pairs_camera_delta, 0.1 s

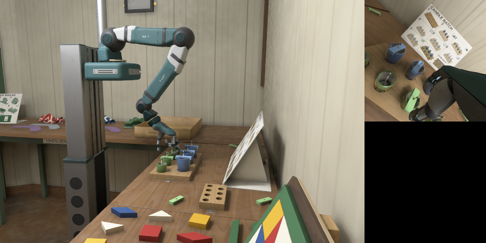R -69 134 1325, -1 99 16, 96 5 -27, 50, tips 15 2 124, 15 92 126, 6 43 73. Base. Camera 456, 0 -99 -17

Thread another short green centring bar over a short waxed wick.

position x=+2 y=-18 z=-35 rotation rx=+0.8 ry=+7.6 rz=+0.5 grip=+1 thumb thumb_x=+0 thumb_y=+0 thumb_z=+0 index index_x=+0 index_y=+1 index_z=+0 middle middle_x=+0 middle_y=+0 middle_z=+0 | base forward=+0 left=+0 turn_left=+0.0
